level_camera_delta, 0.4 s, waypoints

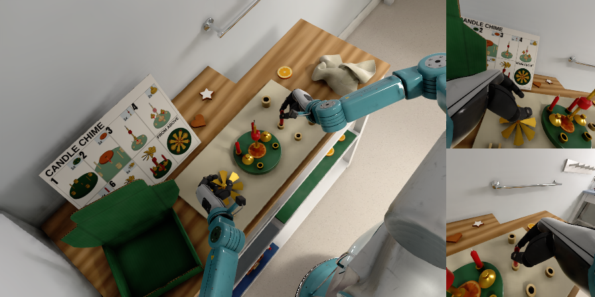R 59 1061 666, -58 81 5, 10 0 100, 1, tips 15 35 124, 16 56 125, 7 44 64. L -130 1044 439, 34 59 74, 91 0 -42, 16, tips 15 -25 124, 15 -68 125, 7 -44 74. Base. Camera 2027, -11 88 46, 99 12 0

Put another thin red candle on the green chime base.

R497485423500501500499t501510497i502490496m500501498 L500500500500500500499t500500500i499500500m500500500 B500500500
